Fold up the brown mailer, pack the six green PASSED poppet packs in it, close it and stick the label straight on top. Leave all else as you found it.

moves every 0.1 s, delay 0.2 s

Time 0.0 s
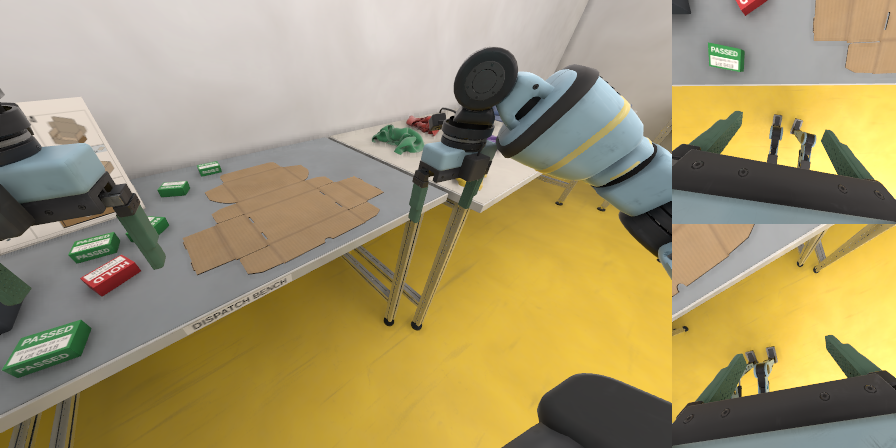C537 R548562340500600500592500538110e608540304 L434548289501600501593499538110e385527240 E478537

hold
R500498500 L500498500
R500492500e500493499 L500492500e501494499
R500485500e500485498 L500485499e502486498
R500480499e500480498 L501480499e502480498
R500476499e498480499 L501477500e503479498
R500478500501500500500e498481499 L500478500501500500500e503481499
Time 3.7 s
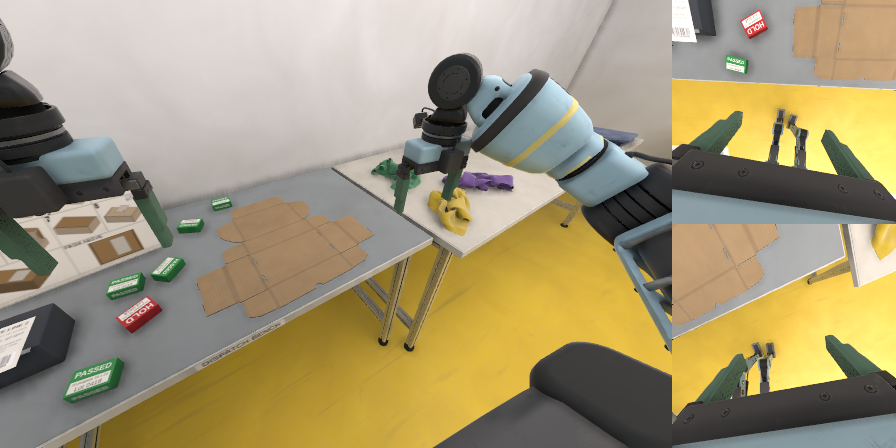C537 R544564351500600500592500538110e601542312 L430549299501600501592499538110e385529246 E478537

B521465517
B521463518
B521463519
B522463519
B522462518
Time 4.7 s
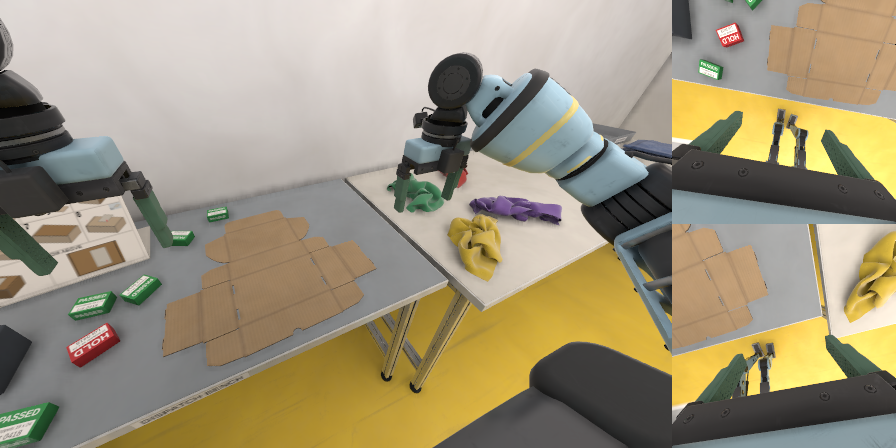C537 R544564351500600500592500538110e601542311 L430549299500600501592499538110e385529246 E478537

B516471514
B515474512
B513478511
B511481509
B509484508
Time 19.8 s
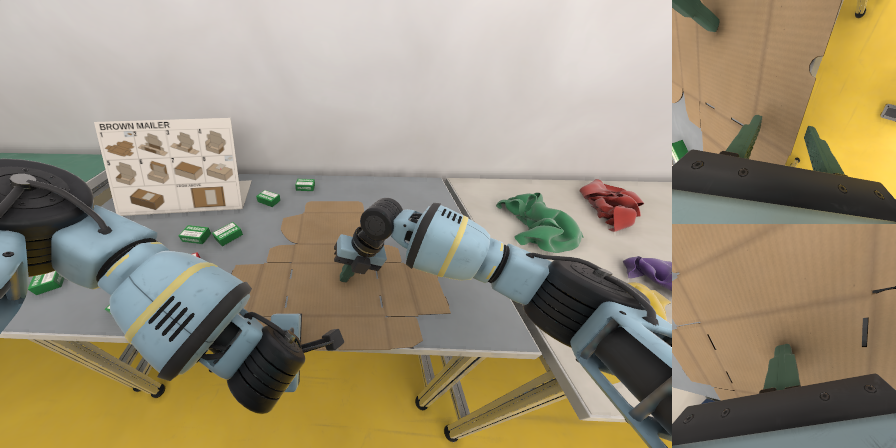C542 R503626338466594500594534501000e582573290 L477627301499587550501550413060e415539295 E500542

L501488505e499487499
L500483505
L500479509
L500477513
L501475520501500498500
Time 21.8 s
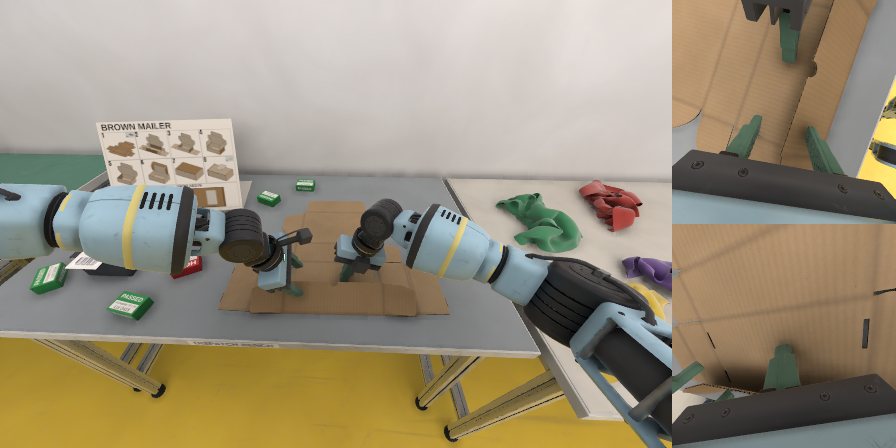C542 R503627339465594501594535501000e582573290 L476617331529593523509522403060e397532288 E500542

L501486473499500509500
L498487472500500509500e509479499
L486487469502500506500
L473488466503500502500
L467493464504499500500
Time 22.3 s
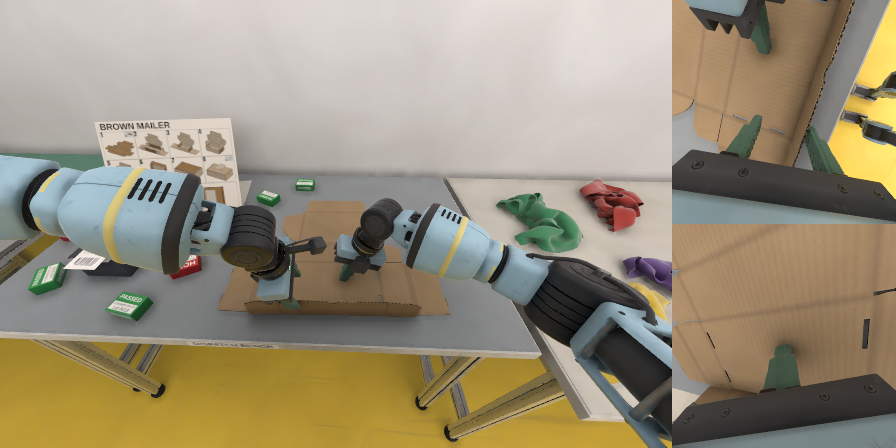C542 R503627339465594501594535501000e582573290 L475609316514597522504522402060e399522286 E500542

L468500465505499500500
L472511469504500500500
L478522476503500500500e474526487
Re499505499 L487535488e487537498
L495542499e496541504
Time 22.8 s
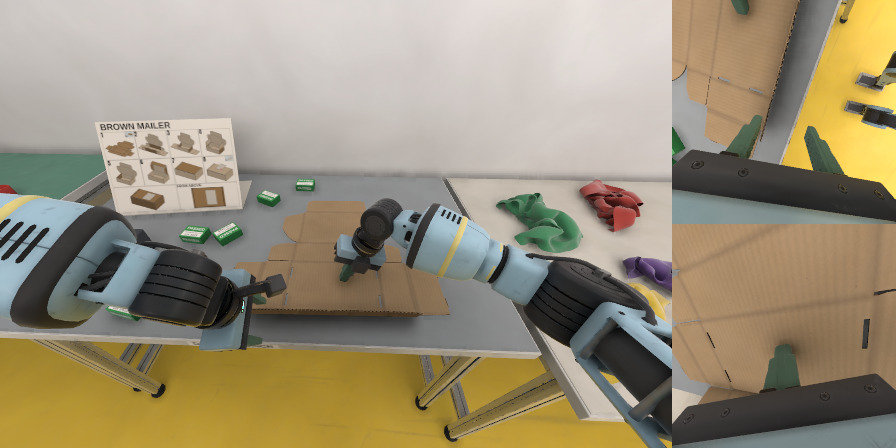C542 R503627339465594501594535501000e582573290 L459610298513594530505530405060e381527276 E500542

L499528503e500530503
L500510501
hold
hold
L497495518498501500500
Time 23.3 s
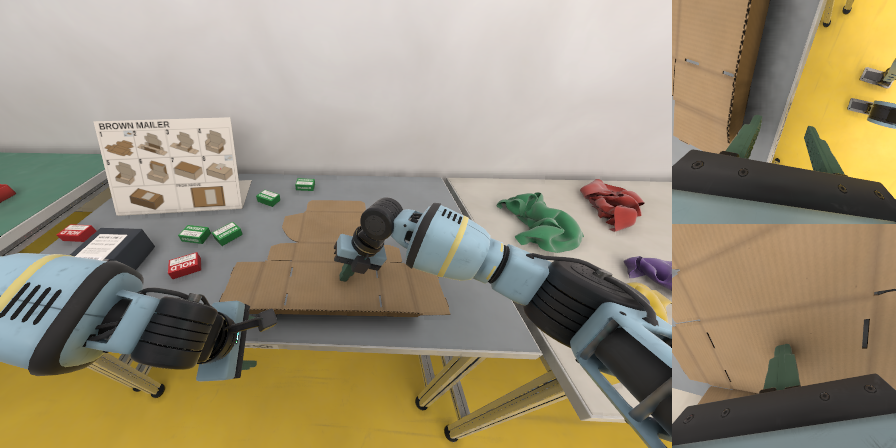C542 R503626338465594501594535501000e582573290 L457623297513594531505531405060e380538276 E500542

L495491534496503500500
L501490536
L510492530
L520493523500500502500
L527494518500500504500e533492523
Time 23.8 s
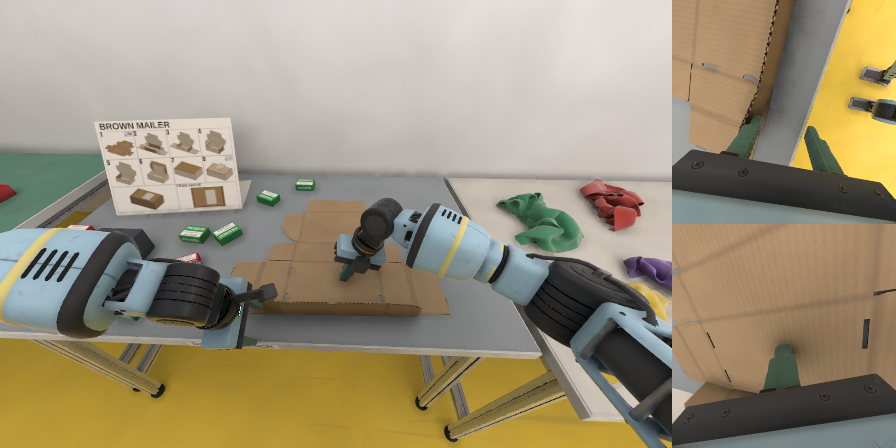C542 R503626338465594501594535501000e582573290 L458619310514595527502527404060e382534278 E500542

L530497509501500506500e539491524
L529500501501500506500
L526503494500500506500
L522503492500500506500
L513502494500501504500
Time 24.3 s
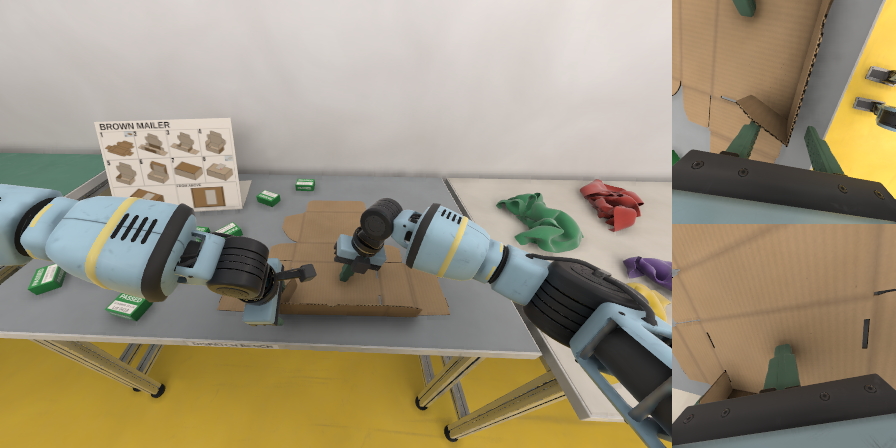C542 R503626339465594501594535502000e582573290 L471618314505596527500527404060e402531290 E500542

hold
L500501500500500500500
hold
hold
hold
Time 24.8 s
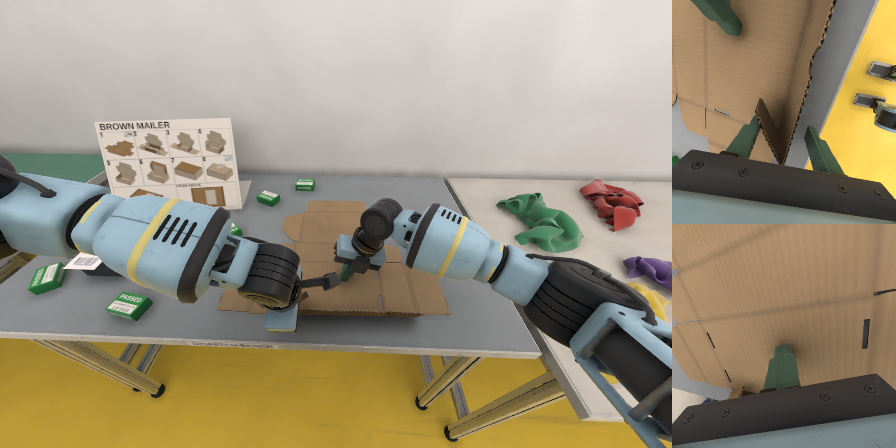C542 R503626339465594501594535502000e582573290 L476618312500596527499527404060e407532292 E500542

hold
L499501501
hold
hold
hold
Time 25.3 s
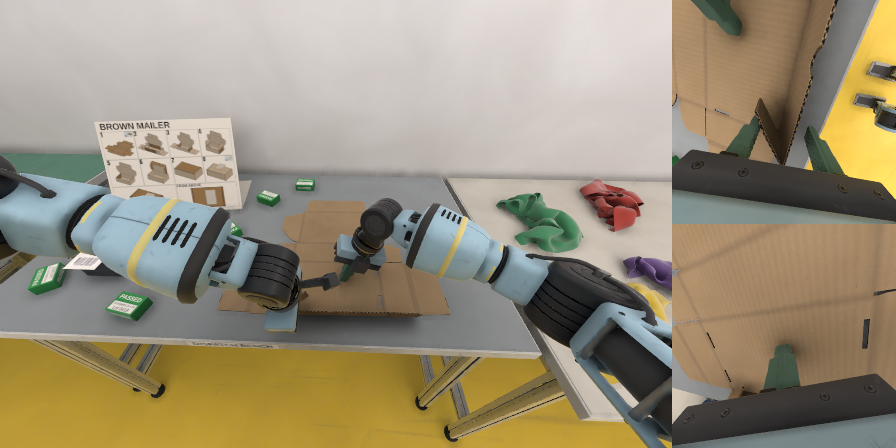C542 R503626339465594501594535502000e582573290 L476619312500596527498527404060e406532292 E500542

L500501501500500500460
L500501501500500500460
L500500500500500500460
L500500500500500500460
L500500501500500500472
hold
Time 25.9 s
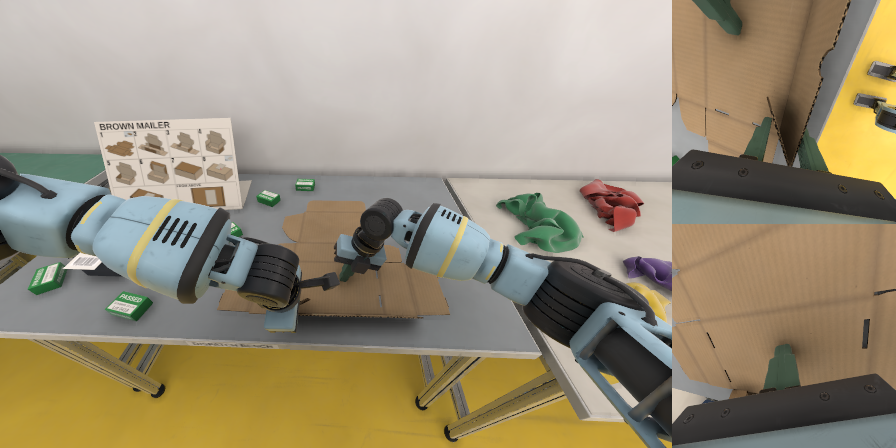C542 R503626339465594501594535502000e582573290 L476619312500596527498527404021e406532292 E500542

hold
hold
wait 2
R509494503499500500540
R520481510500500500540
R531478520502501501540
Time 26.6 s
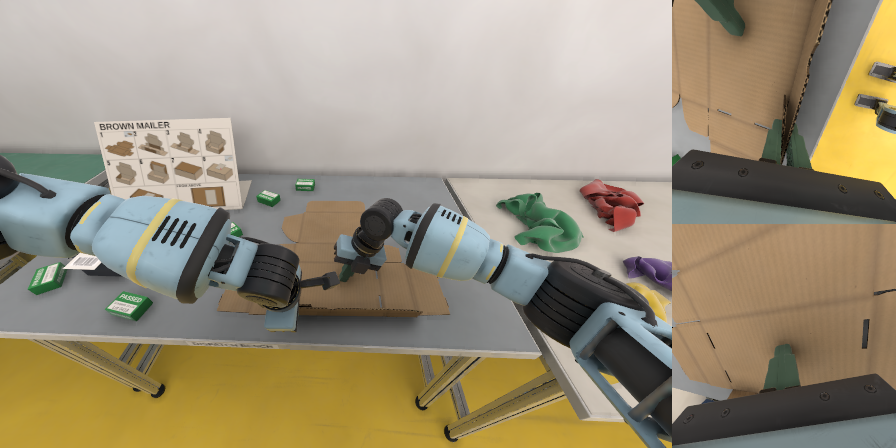C542 R505625338465594500594535501000e583573290 L476618312501596528499528404009e406532292 E500542

R539485524502502502540
R544490527502502503534e521491495
R545492528502501503500e518491496
R545492528503502502500e515492496
R543494527503502502500
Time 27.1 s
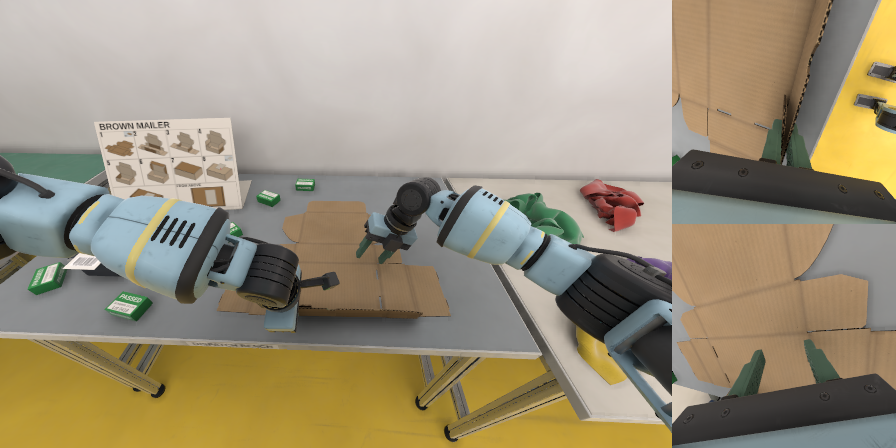C542 R526617352462592504592538500060e593567288 L476618312501596528499528404009e406531292 E500542

R535500523
R526509516501501501500 L501500500
R514518509 L501493500
R506524504 L500484500
R500517500 L500479500
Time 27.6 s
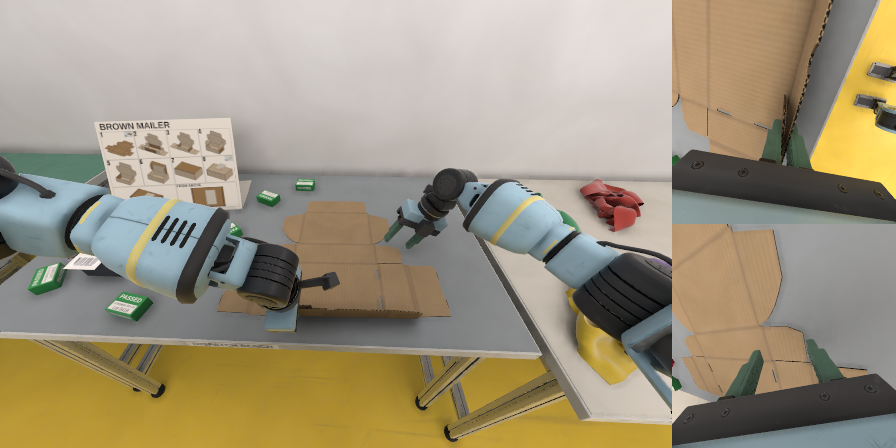C542 R543619362459591508591541500060e595567287 L476617312500596527499527404009e406531291 E500542

R498506500 L500478500
L500481500
R497501500 L500486500e500489497
R492501500 L500492501
R486501500
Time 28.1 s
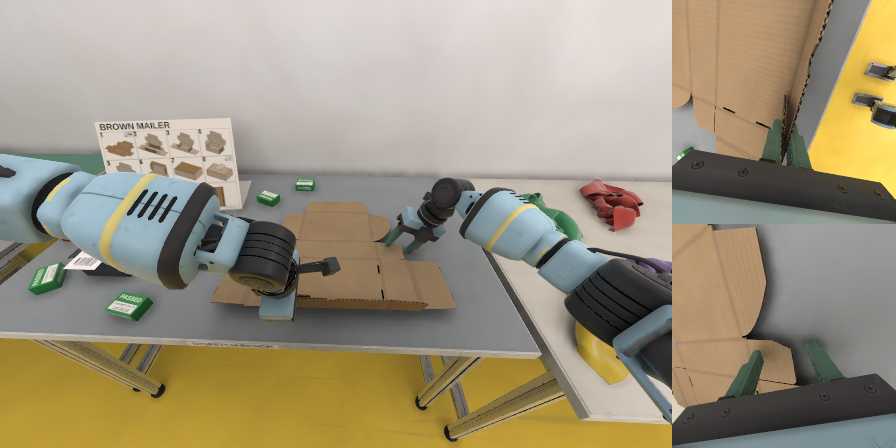C542 R543624362460591508591540500060e594569287 L476607312500596527499527404009e405525290 E500542

R484501499
R483502499 L500502500
R489502500 L500510500
L501518500
L501522501
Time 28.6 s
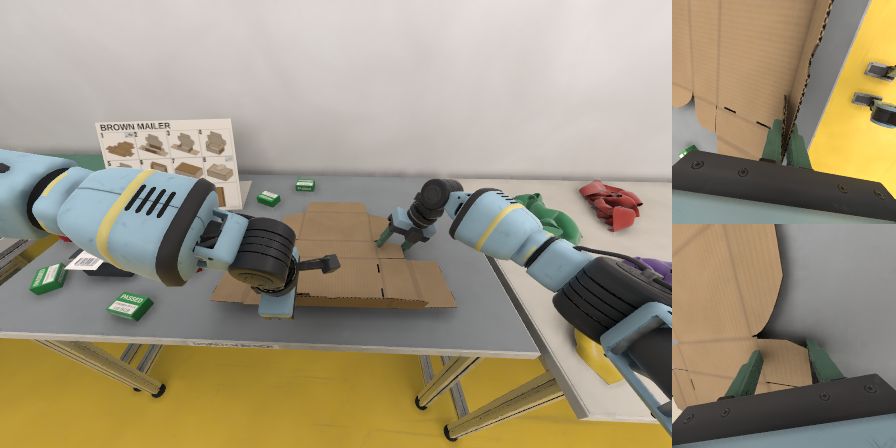C542 R537624363461592508592540499061e591570288 L476610312500596527499527404009e405526290 E500542

R496501500 L501522501
L500519500
L500513500
L500508500
hold
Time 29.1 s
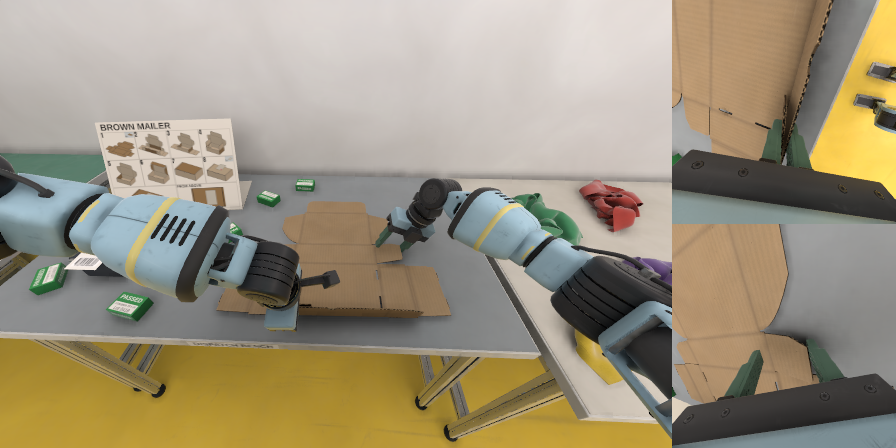C542 R536624363461592508592540499061e590570288 L476619312501596527499527404008e406533292 E500542

hold
R496498499
R494494499499499501500 L500504500
R493490500497499498500
R491489502496498494500
R490491503494498490500
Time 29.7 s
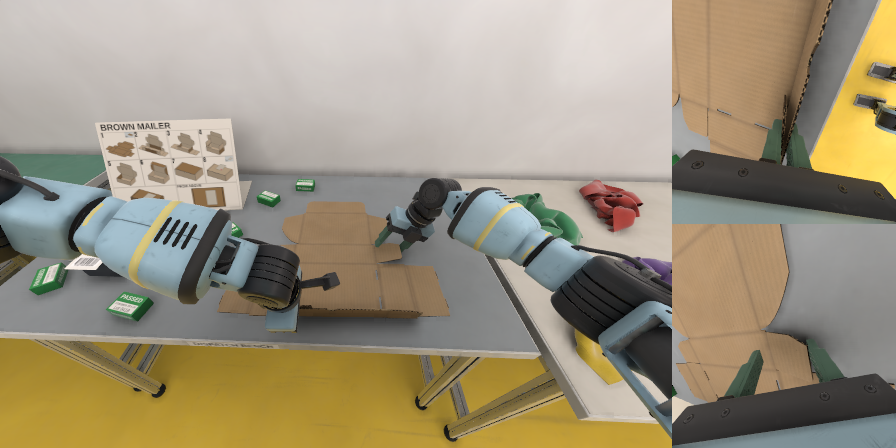C542 R535622363462592506592539499061e589568290 L476619312500596528499528404009e406533292 E500542

R490493504493498487500
R492495505494498485500
R493498505495499484500
R492500504496499484500
R491502502496500484500e445488503
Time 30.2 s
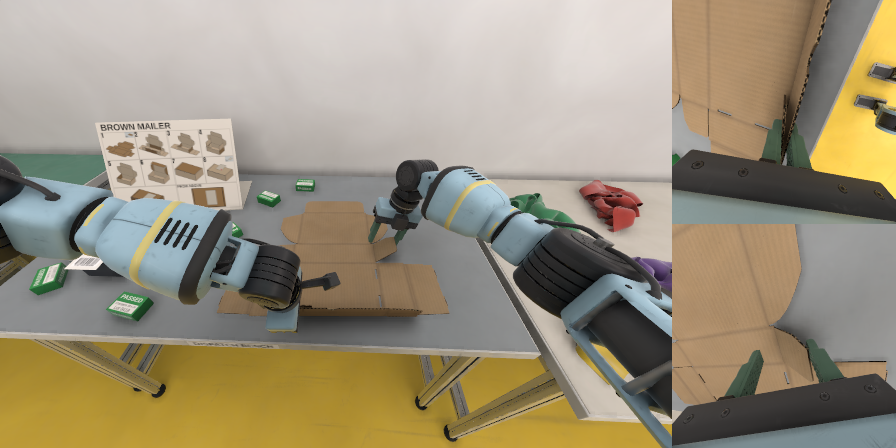C542 R531619364482598496598518500061e568560296 L476619312500596528500528404009e407533292 E500542

R494501501498500490500 Le503500501
L500504500
R500502501500500499500
hold
hold
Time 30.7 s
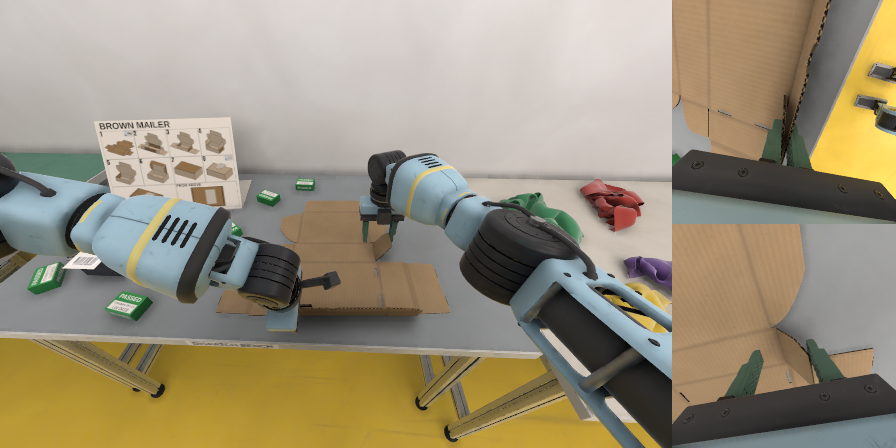C542 R528618364500600491600500499061e554556297 L476618312500596528500528404009e406531292 E500542

hold
R500500501500500501460
R500500501500500500460
R500501500500500500460
R499501500500500500460
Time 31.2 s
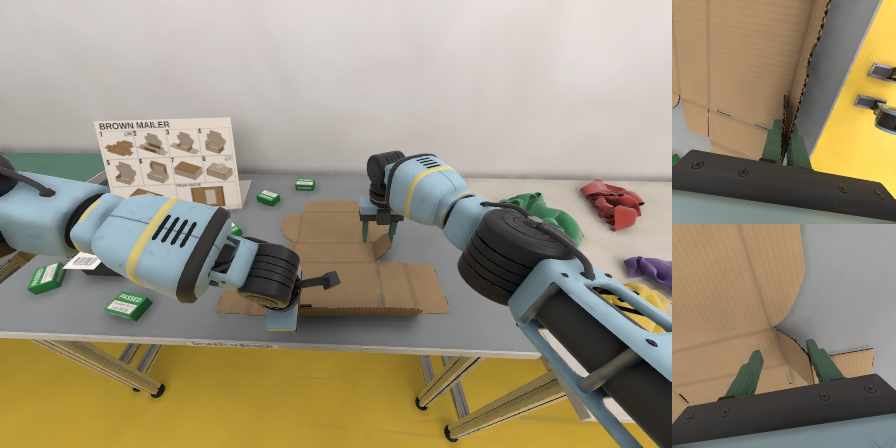C542 R528618364500600491600500499049e553555297 L476618312500596528500528404009e407531292 E500542

R500501501500500500472
hold
hold
hold
hold
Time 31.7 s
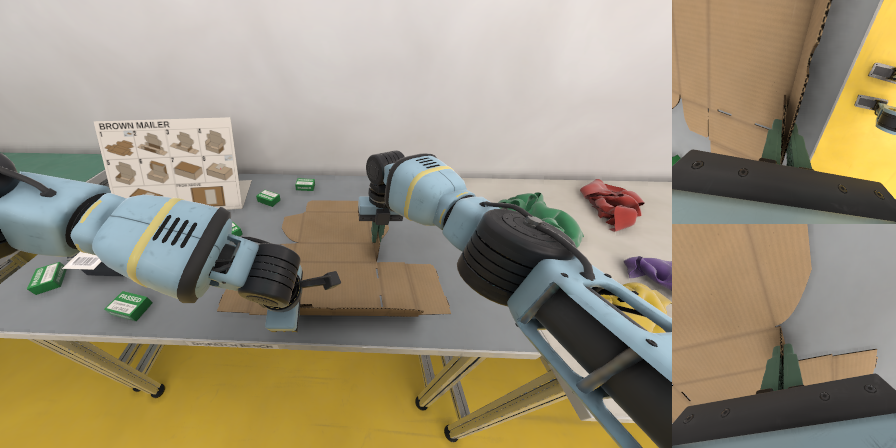C542 R527618364499600491600501499002e553556297 L476618312501596528499528404009e407531292 E500542

hold
L498504499498501501540
L498504499498501501540
L498504499499500501540
L500501500500500500540
L501500499500501500540
L500500500500500500540
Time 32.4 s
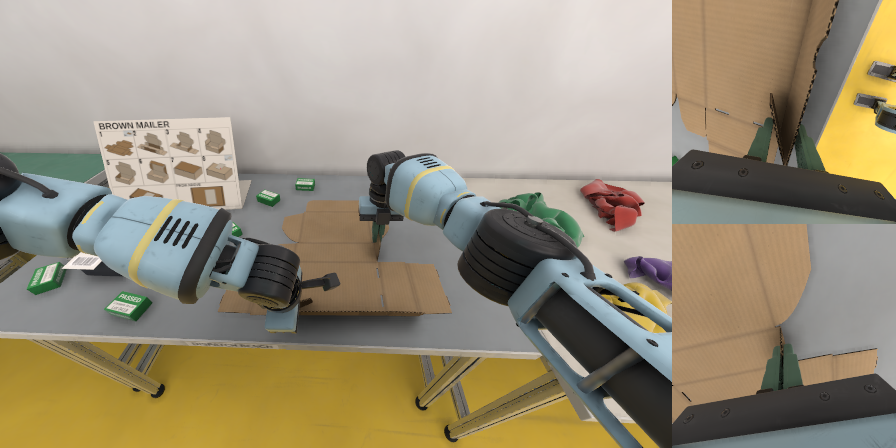C542 R528618364500600491600500500002e554555297 L476619312500596528499528404044e407532292 E500542

L500500500500500500540
L500500500499500500533
hold
L500500500500500500500
L508500504494500497500
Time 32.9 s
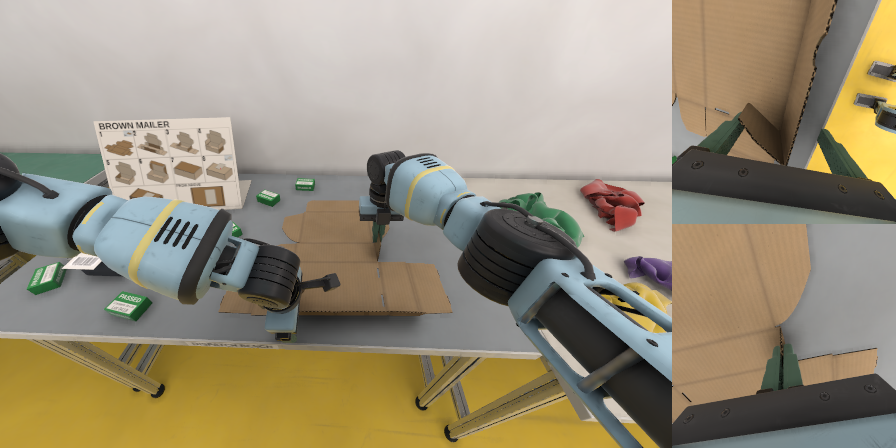C542 R528618364500600492600500500002e554555297 L476619312500596527499527404110e407532292 E500542

L523499511484500491500
L536501516479501487500
L541506516480502487500
L532511511486502490500
L515515505494501495500e511516503
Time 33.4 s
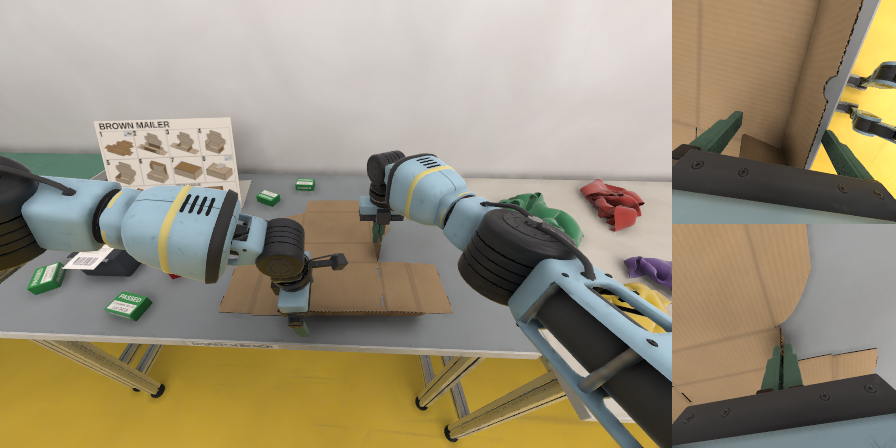C542 R528618364500600492600500500002e554555297 L487619317514599504500504400110e412539294 E500542

L503516501e505508501
L500514500
L500509500
L499508499
hold
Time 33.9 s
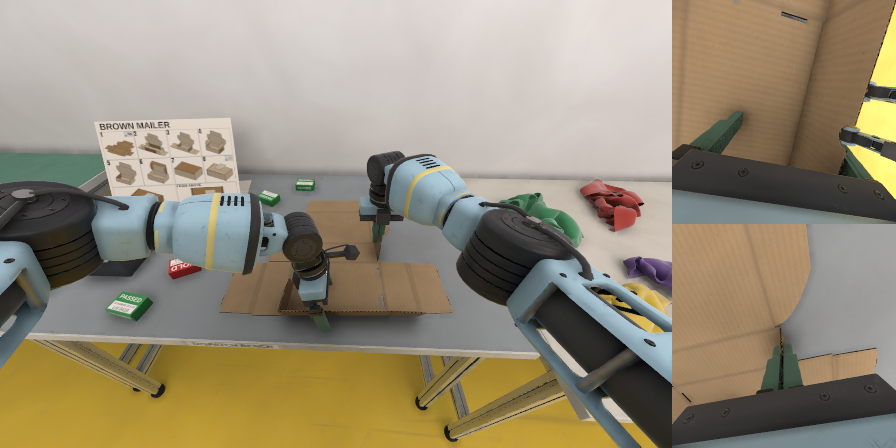C542 R528618365500600492600500500002e553556297 L494625319521598496499496400109e415545295 E500542

hold
R500498497501500500505
R500495493503500500500
R500492490503500501500
R499491488502500501500
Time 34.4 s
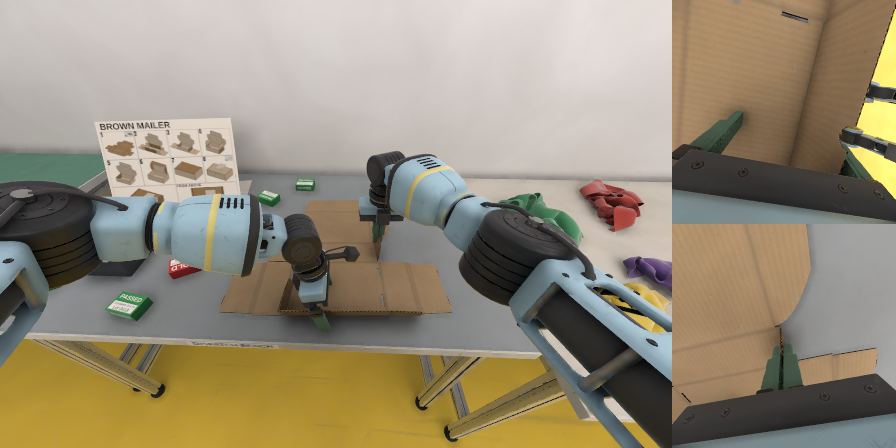C542 R528618364501600495600499499002e561557297 L494626319521598497499497400109e415544295 E500542

R497490485502499501500
R497490481504499501500
R496491477505499501505
R496494476505499501500
R496498476505498501500e526500493
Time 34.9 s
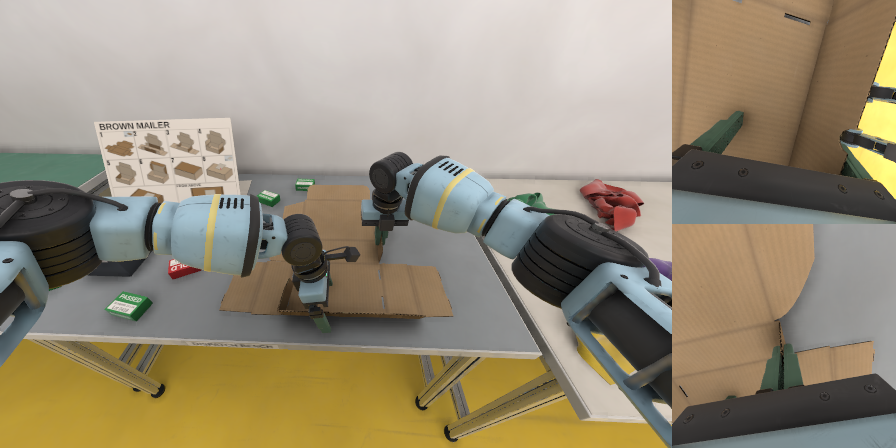C542 R529614357501600505600499498003e579558295 L494625319521598496498497400108e415544295 E500542

R496501476505498502500e524500493
R496505475504498502505
R496509476504498501500
R496513478505499501500
R497515480504499501500
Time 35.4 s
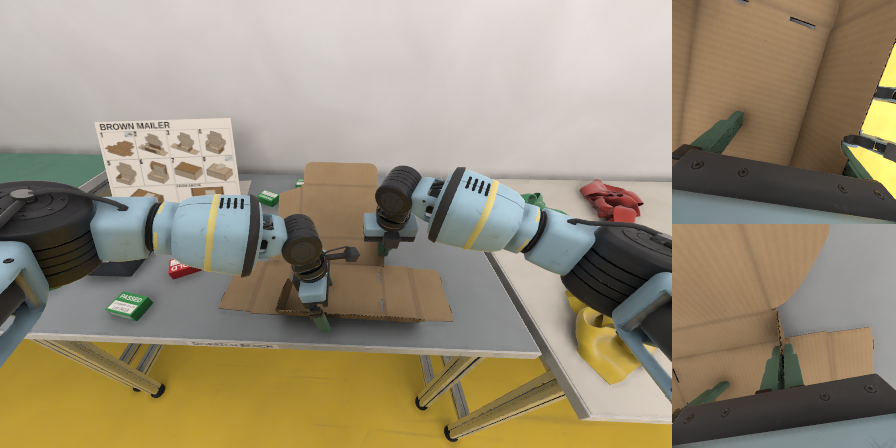C542 R528613346501598518600499499004e591559291 L493626319521598496498497400109e415545295 E500542

R497512487501498501500
hold
hold
R497504498499499501500
hold
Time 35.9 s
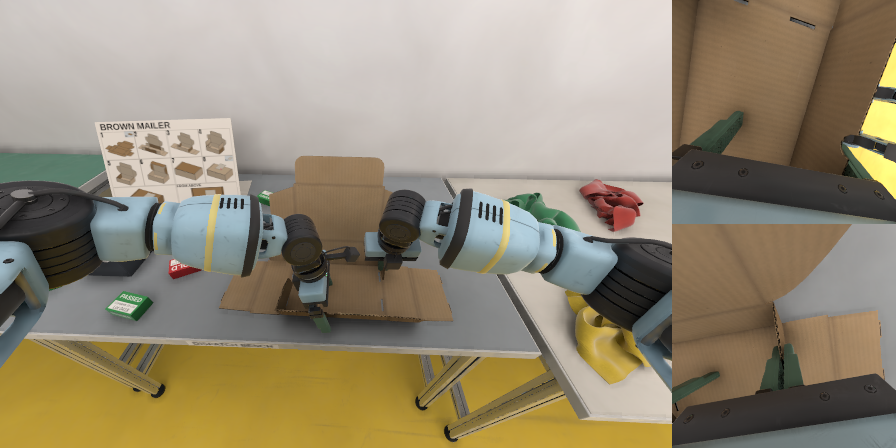C542 R528616340500597525600500499003e595561289 L494626319521598497498497400109e415545296 E500542

hold
R499504497499501500500
R500504495499503500500
R500506494
R499507493
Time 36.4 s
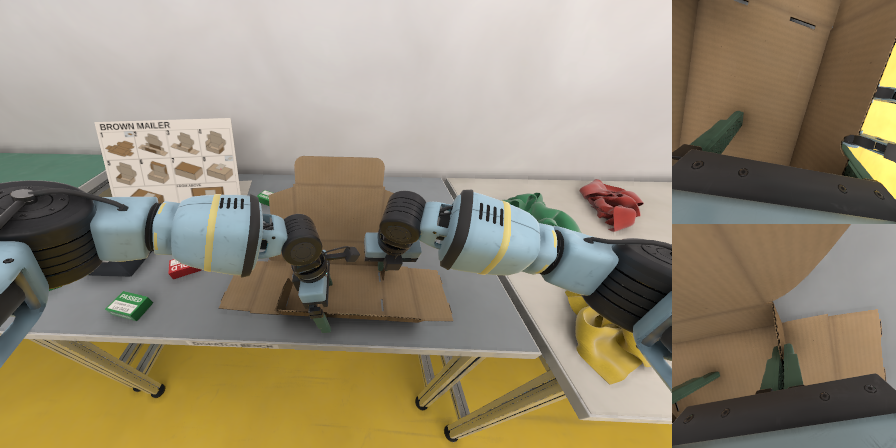C542 R528617340501597526600500497003e595561289 L494626319521598497498497400108e415545295 E500542

R499510490498500500500
R499512489497500500505
R499510492
hold
hold
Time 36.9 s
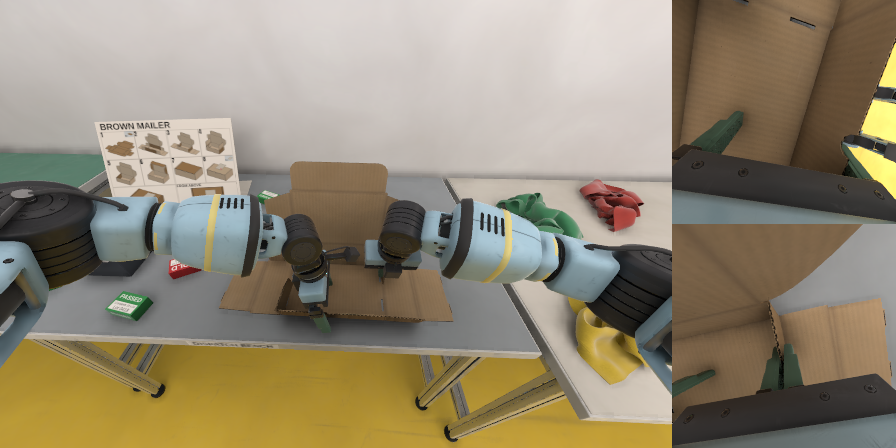C542 R528620336501597526600500495003e596563288 L494626319521598497498497400109e415545295 E500542

hold
hold
hold
R500508498504500500490
R500511498508500500500
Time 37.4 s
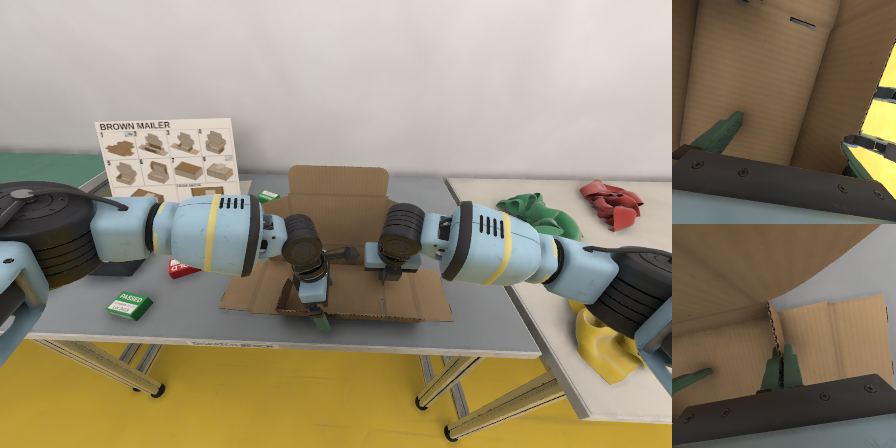C542 R528620336501597525600500495003e596563288 L494626319521598497498497400109e415545295 E500542

R500510499505500500500
hold
hold
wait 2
L499500501498500500466
L499491501
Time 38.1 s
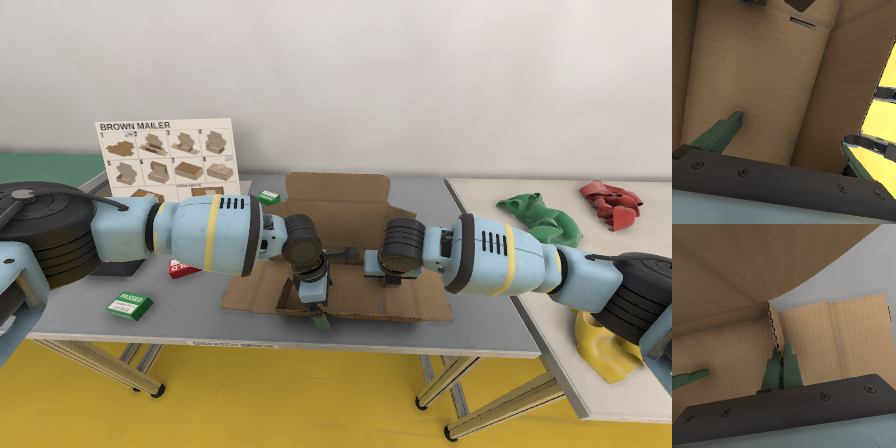C542 R528622335502594535600500495002e598565287 L494626319521598497498497400109e415545296 E500542

L499476500
L498464501e494479498
L490458503502502498500e484475494
L479458504504503496500e469478488
L465471507503502494500e459489483
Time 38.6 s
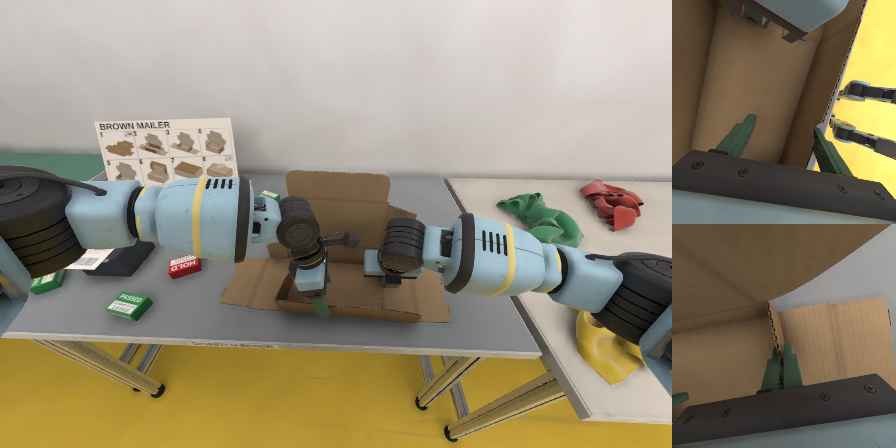C542 R528622335501594534600500495002e598565287 L491611319522597497497497400075e410537294 E500542

L455486509500501492500
L450495510499500491500
L447500510499500492500
L446501511499500492500e460511471
L447502513499500491500e466509472
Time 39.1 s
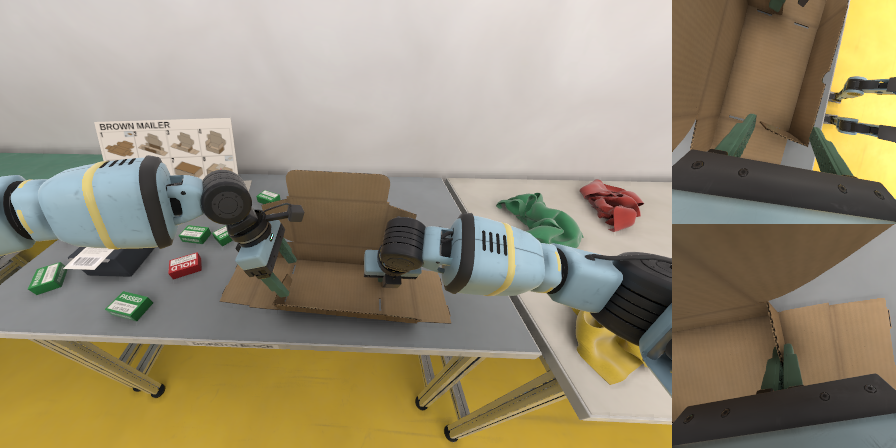C542 R528622335502594534600500495002e598565287 L467603324536593498495500400075e386538281 E500542

Re500499500 L453505518500500491500
L462509525500500492500
L474517536499500493500
L484524544499500494500
L490524545500500495500
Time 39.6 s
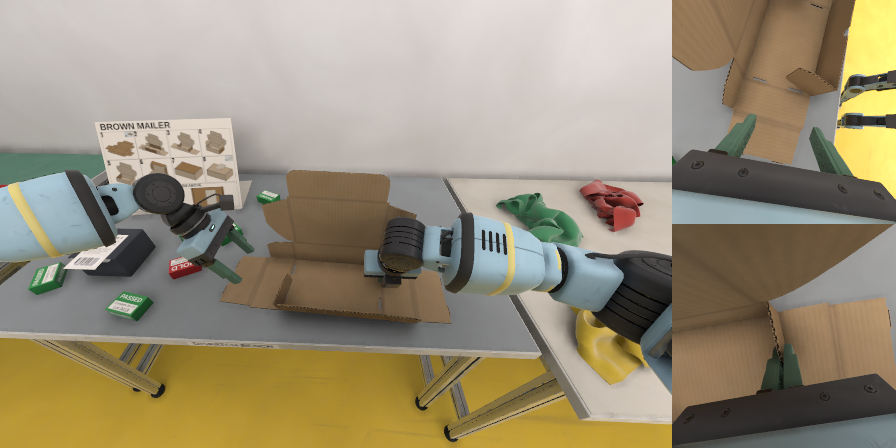C542 R528622335502594534600500495002e598564287 L444607336550586497495500400075e376545273 E500542

L492523542500500495500
L494517531500500496500
L498509515
hold
hold
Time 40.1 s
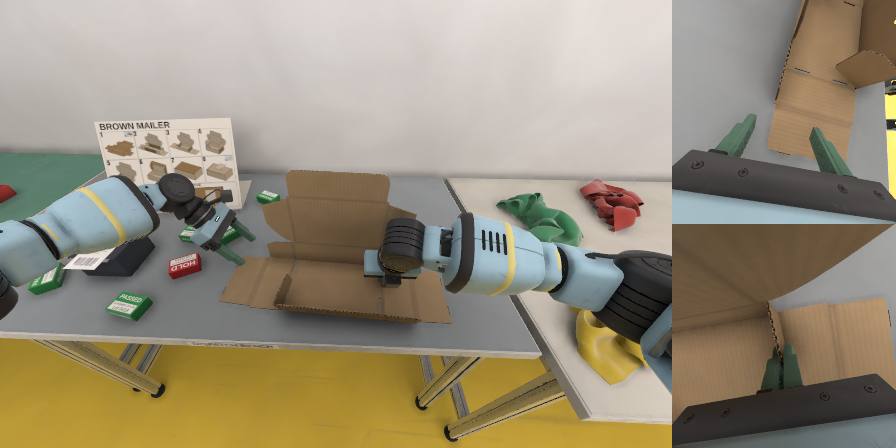C542 R528622335502594534600500495002e598564287 L440616353557582496495499400075e389555283 E500542

hold
L516504507500502500469e514499509
L532507512500504500500
L541507508
R501506499 L539506501500501500500
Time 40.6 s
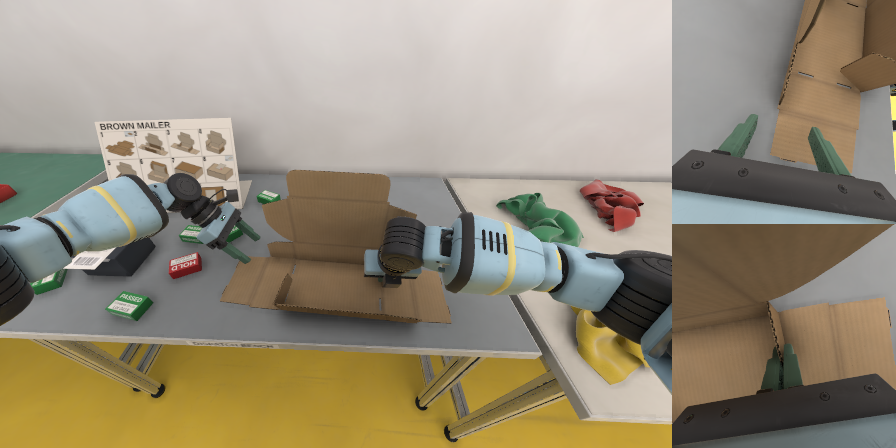C542 R528622335502594534600500495002e598564287 L447617356557582495492500400057e395555287 E500542

L524504499
hold
hold
hold
L500501499500494500468
L500501497500486501500
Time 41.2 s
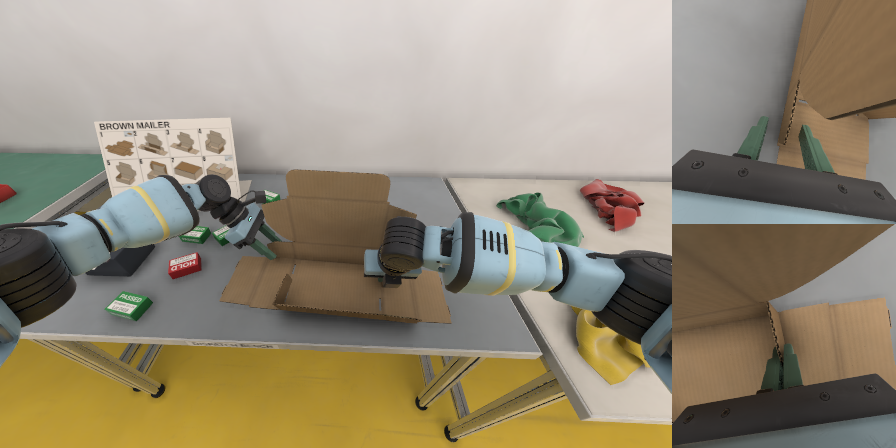C542 R528622335502594534600500495002e598564287 L457619356557582495491500400044e400557289 E500542

L500500495500477501500e473486487
L501500493500471500500e471478485
L501500492500469499500e476477487
L501500493500474499500
L502500495500479500500
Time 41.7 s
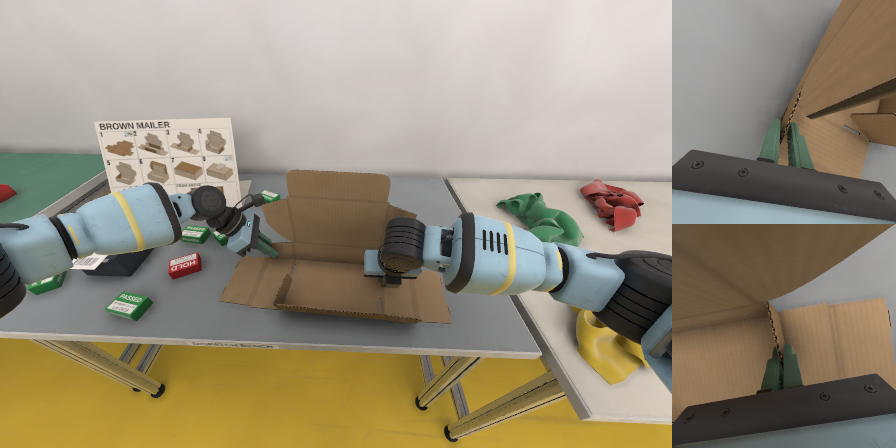C542 R528621335502594534600500495002e598564287 L458619353553582520534500406012e387549282 E500542

L502501495500480500500
L503500494500481500500
L503500494499481500500e502486501
L504501495499480500500e499499499
L504501495499479500500e498510499
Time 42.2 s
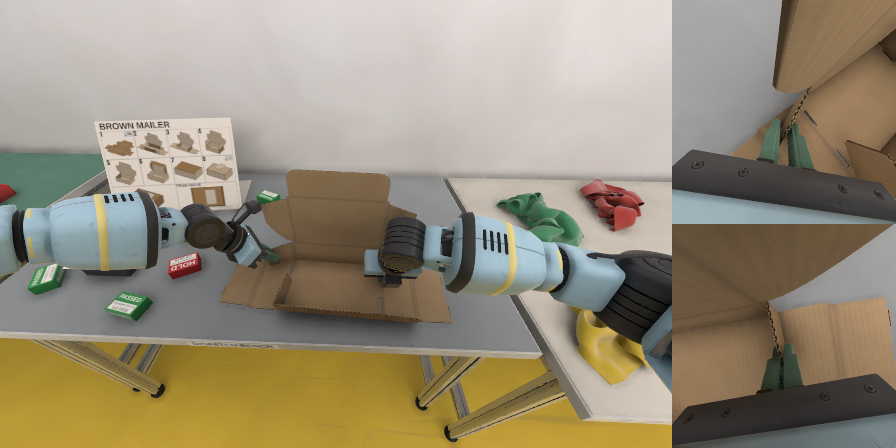C542 R528621335501594534600500495002e598564287 L458619350543582537564501423012e386539281 E500542

L506500495499478500500e498518499
L506501495499477500500e502523501
L507500496499476501500e506525503
L510500495499468501500e517525510
L514501494498459501500e532520519
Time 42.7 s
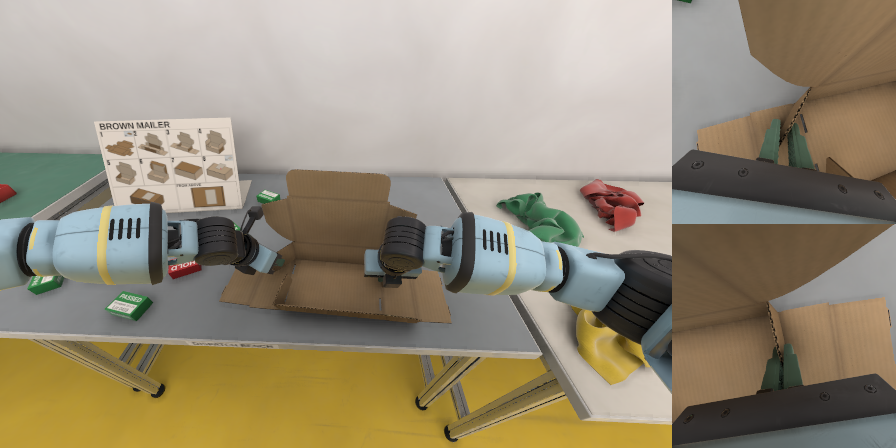C542 R528622335501594534600500495002e598564287 L461619347525583550589500455013e386549282 E500542

L517501496498455500500e545514524
L517500498498458500500e548510522
L510500499499474501500
L503501500
L499501500500498500500
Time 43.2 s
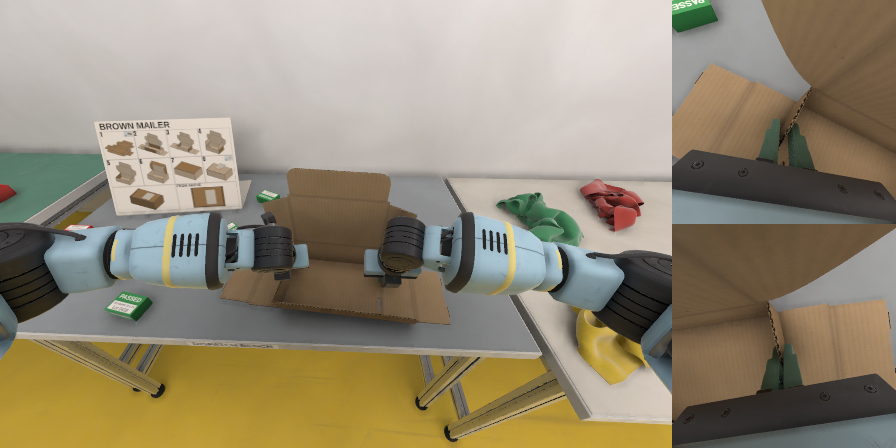C542 R528622335501594534600501495002e598564287 L469619344487585551597500525013e406556291 E500542

hold
L500501501
L502501501499502500531
L515500501498510499500
L528498501498517498500
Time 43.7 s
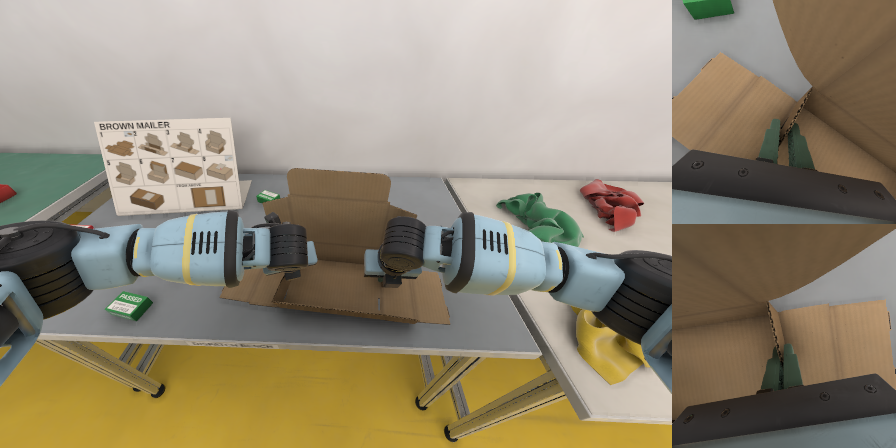C542 R528622335501594534600500495002e598564287 L469619344485585551596500528013e406556292 E500542

L528499501497517498500
L522500502497514499500
L518500505497514501500e509495504
L517500509497514502500e512492505
L514500513495509501500e514495505
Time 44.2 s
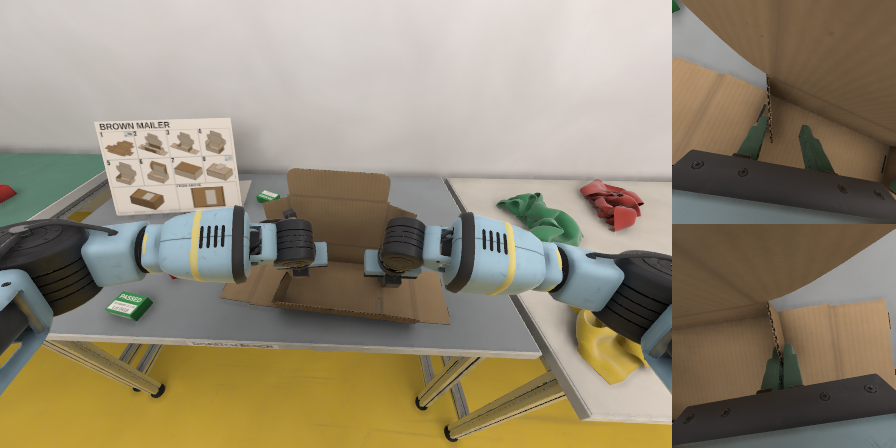C542 R528622335502594534600500495002e598564287 L482618345501588548600499499044e410555293 E500542

L509500512493503500500
L498500499497501500500
L487500485502500500500
L478501483504500500500
L472502489504500499500
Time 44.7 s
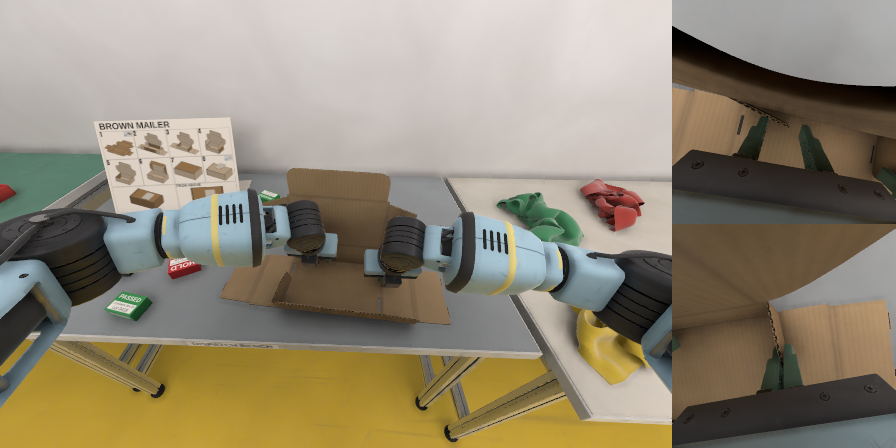C542 R528621335501594534600500495002e598564287 L484618347504590542600500490044e411553293 E500542

L465501497
L463499502e469494486
L476498503
L492499502
hold
